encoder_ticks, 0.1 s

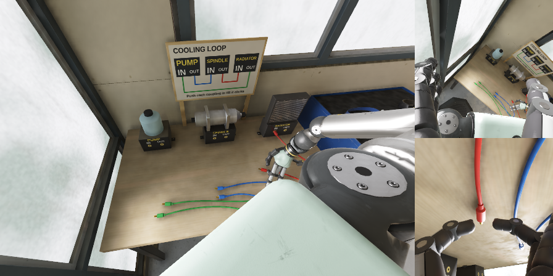R joints 73 106 -117 107 -35 12 -49, 272 -520 882, 22 31 -92, -73 68 5, 23, tips 0 -22 129, 23 102 130, 0 19 131, -23 103 129. L joints 56 144 38 115 -73 72 -100, 185 226 1621, 77 -18 -61, 8 -92 37, 126, tips 0 76 145, 23 -74 147, 0 -74 147, -23 -74 147. Torso joints 844. Base. Head -36 49. Camera 113 -48 1568, 53 -39 -75, -59 -81 0
2882,3259,719,3262,1646,2186,1488,23,0,-22,129,23,102,130,0,19,131,-23,103,129,2682,3688,2478,3354,1215,2871,912,126,0,76,145,23,-74,147,0,-74,147,-23,-74,147,844,0,0,2048,1639,2602

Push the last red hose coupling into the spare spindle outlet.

2877,3245,719,3247,1642,2200,1472,23,0,-21,129,23,103,129,0,20,131,-23,103,129,2681,3688,2478,3354,1215,2871,912,126,0,76,145,23,-74,147,0,-74,147,-23,-74,147,844,0,0,2048,1639,2602
